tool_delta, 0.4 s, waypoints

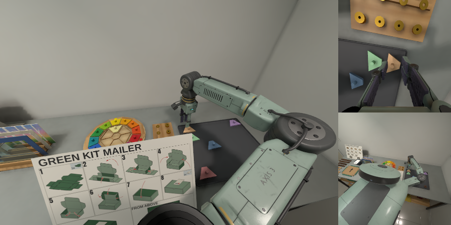R 92 467 479, 0 100 0, -33 0 94, 34. Base. Camera 1343, 0 64 77, 100 0 0

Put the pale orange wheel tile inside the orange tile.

R492497502501500405500 B500500500
